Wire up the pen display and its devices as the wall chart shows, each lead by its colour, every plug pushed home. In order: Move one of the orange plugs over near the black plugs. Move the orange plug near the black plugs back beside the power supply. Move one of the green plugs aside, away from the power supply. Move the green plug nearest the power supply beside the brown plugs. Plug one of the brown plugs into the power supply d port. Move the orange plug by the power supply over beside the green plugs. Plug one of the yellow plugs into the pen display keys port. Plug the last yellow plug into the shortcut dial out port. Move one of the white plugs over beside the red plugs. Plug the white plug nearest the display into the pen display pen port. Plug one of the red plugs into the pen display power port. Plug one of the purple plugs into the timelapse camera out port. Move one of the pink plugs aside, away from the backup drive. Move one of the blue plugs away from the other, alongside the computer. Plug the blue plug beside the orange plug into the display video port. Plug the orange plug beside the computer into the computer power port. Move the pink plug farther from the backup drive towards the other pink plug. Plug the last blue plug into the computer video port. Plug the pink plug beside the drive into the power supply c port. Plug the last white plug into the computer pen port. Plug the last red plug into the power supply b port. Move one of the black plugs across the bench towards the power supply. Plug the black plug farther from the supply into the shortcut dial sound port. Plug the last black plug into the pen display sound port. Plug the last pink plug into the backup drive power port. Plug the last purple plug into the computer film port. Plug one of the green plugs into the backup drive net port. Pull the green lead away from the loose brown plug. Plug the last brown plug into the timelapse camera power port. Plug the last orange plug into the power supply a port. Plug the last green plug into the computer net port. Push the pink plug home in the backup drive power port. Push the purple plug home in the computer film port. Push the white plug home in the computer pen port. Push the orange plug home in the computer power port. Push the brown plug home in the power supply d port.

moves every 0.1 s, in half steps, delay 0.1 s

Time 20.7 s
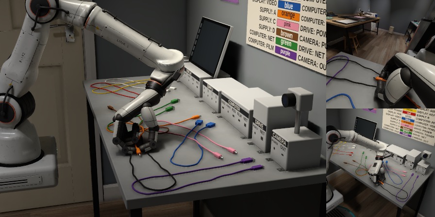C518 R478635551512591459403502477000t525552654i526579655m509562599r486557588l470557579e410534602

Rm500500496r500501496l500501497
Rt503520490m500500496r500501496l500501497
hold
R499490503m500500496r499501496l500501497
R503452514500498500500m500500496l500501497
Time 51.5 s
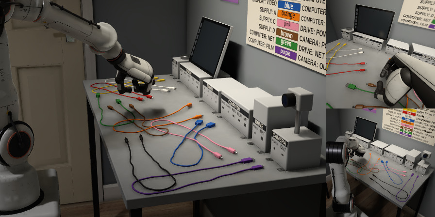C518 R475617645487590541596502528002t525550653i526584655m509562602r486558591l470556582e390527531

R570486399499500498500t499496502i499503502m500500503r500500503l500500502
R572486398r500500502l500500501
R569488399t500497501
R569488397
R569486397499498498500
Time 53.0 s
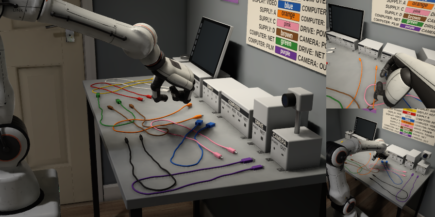C518 R503612606488591541596500529008t524546655i525587657m509562605r486557594l469556584e388527532

hold
B500502500
B499508500
B498517500
B497525500
B496533500
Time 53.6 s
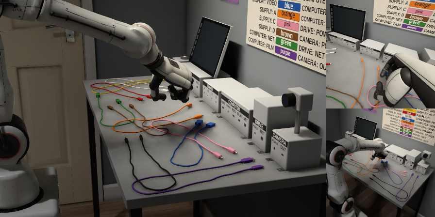C518 R501612612487590541596500529008t524546655i525587657m509562605r486557594l469556584e386527538

B495540500
B494547500
B493553500
B492557500
B492562500
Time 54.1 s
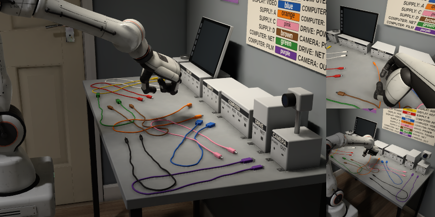C518 R491612637487590541596501529008t524546655i525587657m509562605r486557594l469556584e376527563

B492565500
B491569500
B491570500
B491570500
B491570500
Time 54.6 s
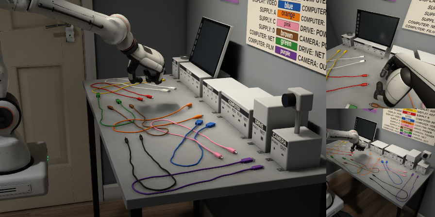C518 R478613672487591541596500529008t525546655i525587657m509562605r486557594l469556584e364527598

B491568500
B492566500
B492562500
B493557500
B494552500
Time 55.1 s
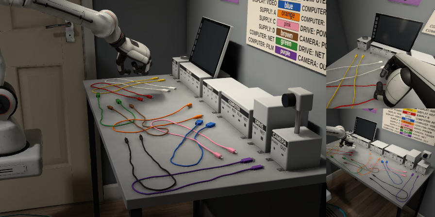C518 R466613705488591540596500529008t525546655i525587657m509562605r486557594l469556584e351527631

B494547500
B495540500
B496533500
B497525500
B497517500
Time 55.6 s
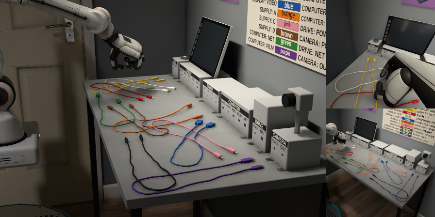C518 R459613724488591540596500529008t525546655i525587657m509562605r486557594l469556584e344527650

B499508501
hold
hold
hold
hold
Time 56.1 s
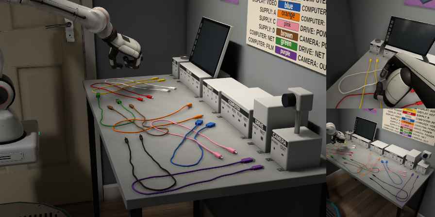C518 R458613726487591540596500529008t525546655i525587657m509562605r486557594l469556584e344527652

R506504449
R516510398
R520510378
R519510383
R518508381
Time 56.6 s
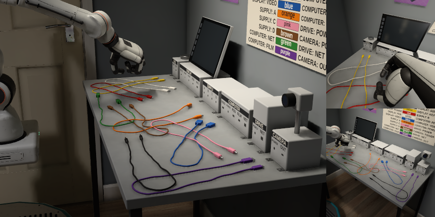C518 R462615703488590541596500529008t525546655i525587657m509562605r486557594l469556584e343527653

R520506380
R520504378498498501500
R519508383
R520512380
R519518383
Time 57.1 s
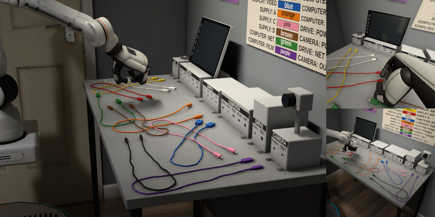C518 R468617672488590541596500529008t525546655i525587657m509562605r486557594l469556584e351527653

R516522398
R512522416
R508518439
R506512456
R504504478
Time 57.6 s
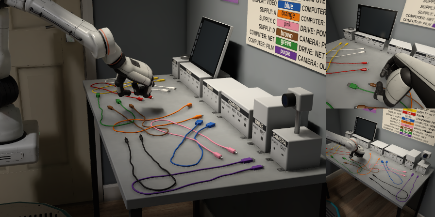C518 R471622652487590541596500529008t525546655i525587657m509562605r486557594l469556584e361528648

hold
hold
hold
hold
R491520521498494501500
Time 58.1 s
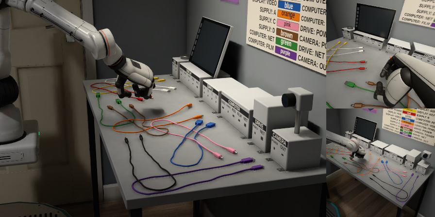C518 R472622651487591540596500529008t525546655i525587657m509562605r486557594l469556584e361528647

R485540540498488501500
R487546539498488501500
R493538524498494501500
R495530512
R497522504
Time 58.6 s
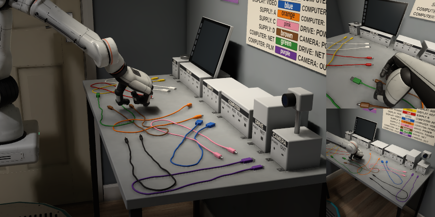C518 R469632658483591538593502536008t525546655i525587657m509562605r486557594l469556584e364529648

R498518501
R497514499500498500500
R497508499
R497506499500500500500
Rt499500500
hold
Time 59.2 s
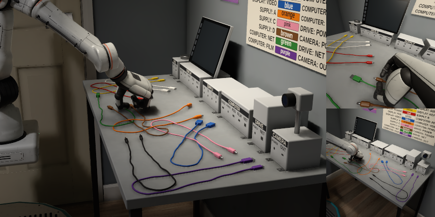C518 R469635658483591538593502537007t525546654i525587656m509562605r486557594l469556584e365529647

Rt499504500i500498500
Rt499505500i500495500
R498504501
Ri500496501
Rt499503501i500496501
Ri501496500
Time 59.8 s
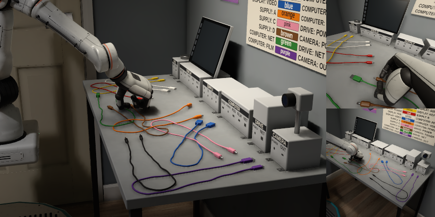C518 R469635658483591538593502537001t525550655i526582657m509561605r486557594l469556584e365529647

Rt500504500i501495500
Rt500504498i501496498r500500499
Rt501512494i502488493m500500496r500500496l501501497
Rt502520490i503481489m500499495l501501496
Rt502521489i504480488r500500496
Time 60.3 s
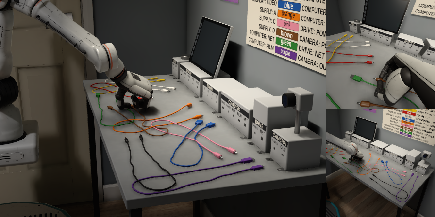C518 R469635658483591538593502537000t525551654i527579656m509561602r486557591l470556582e365529647

Rt502521490m500500495r500500496l501501497
Rm500500495r500500496l501501497
Rr500501496l501501497
Rm500500496r500501496l500501497
R502500499500502500500i504480488m500500496r500501496l500501497
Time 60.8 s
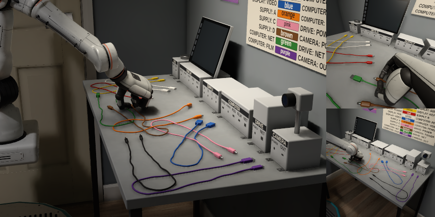C518 R469635658483591538593502537000t524551654i526579657m509561595r486558585l470558577e365529647

R508474498500510500500
R518448495500520500500m500501497r500501496l500501497
R525444496500528500500t503519491i503481489l500501497
R529458496502532499500t503521489i503479487m500502498r499502498
R531466495502534499500m500502498r499502499
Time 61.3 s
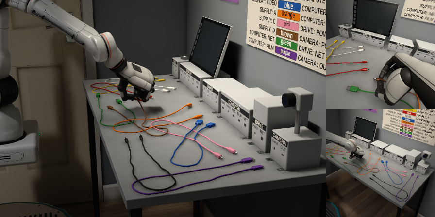C518 R474625658490591541598502518000t524552654i527579657m509562590r486559580l469559572e359528650

R530468493499534498500r499502499
R531470495497534499500
R531472495499536498500
R531476490499536498500
R531482486499534498500
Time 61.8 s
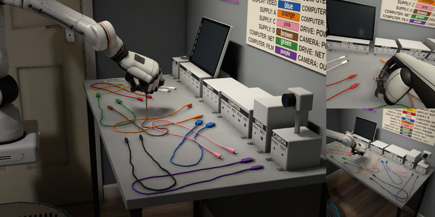C518 R484618656504591542599503485000t524552654i527579657m509564589r485561579l469560572e354527652

R534488479499534498500
R534494475499534498500
R535498472499536498500
R535500472497534499500
R534500470497534499500
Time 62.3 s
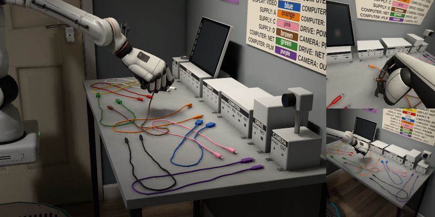C518 R494616649517590539589503455000t524552654i527579657m509564589r485561579l469560572e355527652

R536502469497536499500
R536502469497536499500
R534502470497534499500
R534502470497534499500
R534502470497534499500
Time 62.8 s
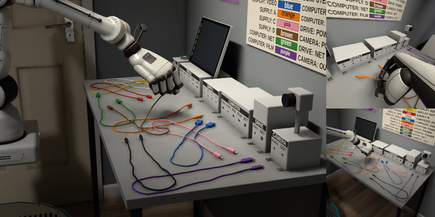C518 R505617641529590532570503429000t524552654i527579657m509564589r485561579l469560572e362528652

R521500480497522499500
hold
Rt503520490i503481488
Rt503515493i502485491m500501499r500501498l500500499
Rt502511495i501489494m500501498r500502498l500501499
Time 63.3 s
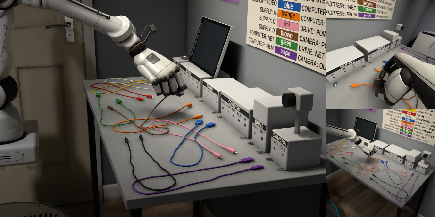C518 R508617638532591528563502422000t523552654i526579657m509564589r485561579l469560572e365529652

R500500500500502500500t503510496i502490495m500500499r500501499
R510506501500514500500t502510496l501500500
R521512500500528500500m500500501l501499501
R528516501497534499500t502511495i502489494m500500501r500500501
R528514501497536499500t502513494i502487493
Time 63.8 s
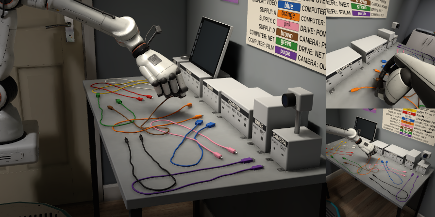C518 R512619638536591522549502413000t524552655i526579657m509565588r486562579l469560572e371530653

R528514501497536499500t502516492i503485491
R528514501496534497500t503518491i504483490
R526514502497532499500t503520490i504481488
R521512500499528498500t503521489i504479487
hold
